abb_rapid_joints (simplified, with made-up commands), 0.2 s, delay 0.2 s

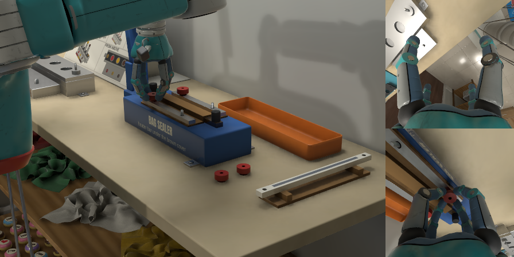R joints 97 29 -84 86 -82 80 166, 465 -34 90, 0 0 -100, 3 100 0, 23, tips 0 -18 123, 18 0 124, 0 18 124, -17 0 124. L joints 72 91 -51 130 -72 94 -32, 339 336 191, 0 0 -100, 0 -100 0, 126, tips 0 73 123, 73 0 123, 0 -73 123, -73 0 123. Torso joints 380. Camera -275 -1090 495, 58 73 -35, 78 -63 -2
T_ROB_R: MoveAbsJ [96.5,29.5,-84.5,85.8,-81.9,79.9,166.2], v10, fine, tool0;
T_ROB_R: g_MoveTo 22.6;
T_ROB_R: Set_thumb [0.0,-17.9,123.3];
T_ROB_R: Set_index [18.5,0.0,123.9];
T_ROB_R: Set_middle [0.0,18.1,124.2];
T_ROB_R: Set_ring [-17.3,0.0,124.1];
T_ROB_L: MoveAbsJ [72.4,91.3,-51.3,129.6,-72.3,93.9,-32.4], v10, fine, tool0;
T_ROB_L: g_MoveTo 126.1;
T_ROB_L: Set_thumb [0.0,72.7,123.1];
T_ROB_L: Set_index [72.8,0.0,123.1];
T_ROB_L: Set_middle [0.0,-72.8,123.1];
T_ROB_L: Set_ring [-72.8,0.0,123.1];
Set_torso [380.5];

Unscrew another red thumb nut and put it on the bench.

T_ROB_R: MoveAbsJ [95.2,29.4,-82.5,85.8,-83.1,81.5,122.7], v40, fine, tool0;
T_ROB_R: g_MoveTo 5.8;
T_ROB_R: Set_thumb [0.0,-10.4,118.8];
T_ROB_R: Set_index [5.4,0.0,117.1];
T_ROB_R: Set_middle [0.0,2.5,116.3];
T_ROB_R: Set_ring [-3.7,0.0,116.5];
T_ROB_L: MoveAbsJ [72.4,91.3,-51.3,129.6,-72.2,93.9,-32.4], v10, fine, tool0;
